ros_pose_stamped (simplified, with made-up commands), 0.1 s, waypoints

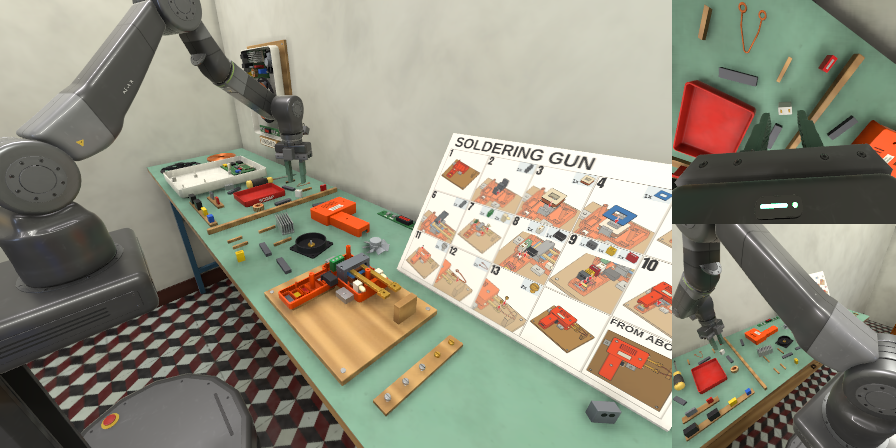R 658 175 63, 0 0 -100, 57 -82 0, 36. Base. Camera 191 -701 402, 51 72 -47, 80 -60 -5
pose: {position: {x: 0.6580, y: 0.1753, z: 0.0635}, orientation: {x: 0.955, y: 0.297, z: 0.000, w: 0.000}}
gripper: {position: 0.0359}
base: {forward: 0.0000, left: 0.0000, turn_left: 0.000}

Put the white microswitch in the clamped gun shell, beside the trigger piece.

pose: {position: {x: 0.6568, y: 0.1736, z: 0.0295}, orientation: {x: 0.954, y: 0.301, z: 0.002, w: -0.001}}
base: {forward: -0.0001, left: -0.0002, turn_left: 0.000}
